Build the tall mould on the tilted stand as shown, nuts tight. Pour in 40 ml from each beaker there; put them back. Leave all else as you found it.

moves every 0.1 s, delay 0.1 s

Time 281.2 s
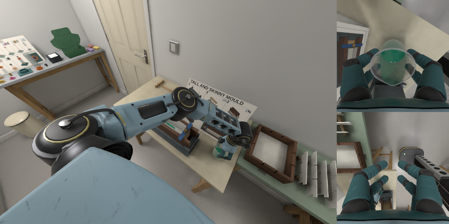C551 R608597233500600500436500423020t519482631i519518631m481518631r481482631e600548157 L572657307500600501474501403055t518536631i519464631m481464631r481536631e504567313 E539551

hold
hold
L498503500
L497506501500501500500
L497508501
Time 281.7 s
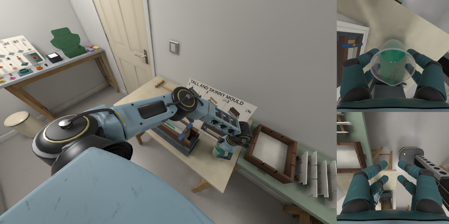C551 R608597233500600500436500423020t519482631i519518631m481518631r481482631e600548157 L572658307499600501474501404055t518536631i519464631m481464631r481536631e504567312 E539551

L497507501
hold
L498502499
hold
hold
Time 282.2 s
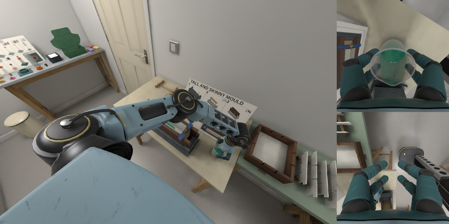C551 R608597233500600500436500423020t519482631i519518631m481518631r481482631e600548157 L571660308499600501473501404055t518536631i519464631m481464631r481536631e504569312 E539551

hold
Lt500492499i500513498m500513498r500487498
Lt500497500i500504500m500504500r500496500
Lt500501500i500499500m500499500r500501500
Lt500503500i500497500m500497500r500503500
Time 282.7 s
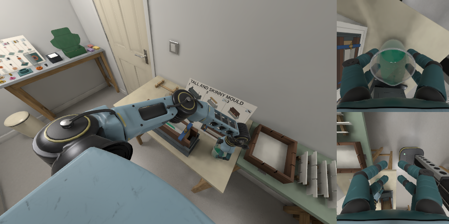C551 R608597233500600500436500423020t519482631i519518631m481518631r481482631e600548157 L571660308499600501473501404057t518537631i519463631m481463631r481537631e504569312 E539551

Lt500505500i500495500m500495500r500505500
Lt500516500i500485500m500485500r500515500
Lt500514500
Lt500509500i500490500m500491500r500509500
hold
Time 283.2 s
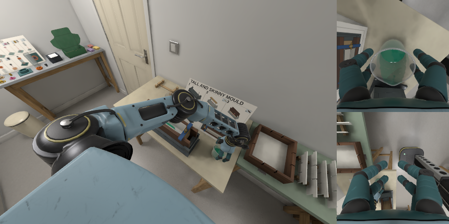C551 R608597233500600500436500423020t519482631i519518631m481518631r481482631e600548157 L571660308499600501473501404086t518552631i519450631m481449631r481551631e504569312 E539551

Li500499500
hold
hold
L498489500
L498477500
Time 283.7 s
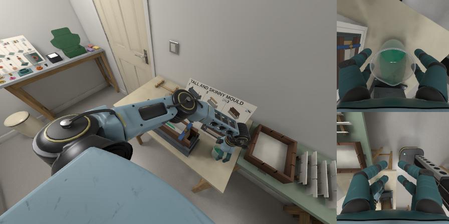C551 R608597233500600500436500423020t519482631i519518631m481518631r481482631e600548157 L571660308499600501473501404086t518552631i519449631m481449631r481551631e504568312 E539551

L498462500
L498451501
L498443500e494463515
L499440500e495462512
L498445500
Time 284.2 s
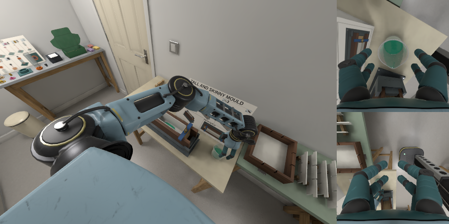C551 R608597233500600500436500423020t519482631i519518631m481518631r481482631e600548157 L571645308500600501473501404086t518551631i519449631m481449631r481551631e502560317 E539551

L498454499
L498470500
hold
L499493500
hold
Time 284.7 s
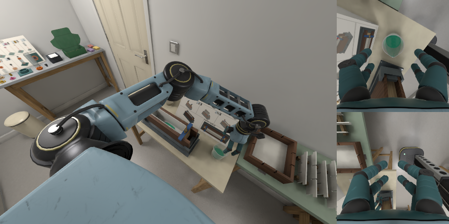C551 R608597233500600500436500423020t519482631i519518631m481518631r481482631e600548157 L571631308500600501473501404086t518551631i519449631m481449631r481551631e500550320 E539551

hold
hold
B500501500
B503507500
B507517500
